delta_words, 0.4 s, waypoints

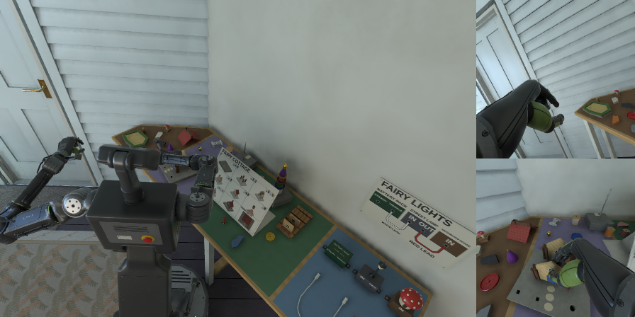R -309 1185 1186, -28 82 50, 87 0 50, 9, tips 14 35 125, 23 59 126, 5 59 125, -10 43 56, -22 42 51. L -719 977 1023, 14 74 66, 26 62 -74, 7, tips 15 -31 124, 15 -63 126, 6 -43 74, -10 -40 66, -22 -39 59. Base. Camera 2102, 5 70 71, 100 -7 0

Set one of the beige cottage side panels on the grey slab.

R up 1 tipaway 0 open 5t501497500i501502500m501502500r500498506l501498506 L right 0 close 1t500500500i500499499m500500500r500500500l500500499 B500499500
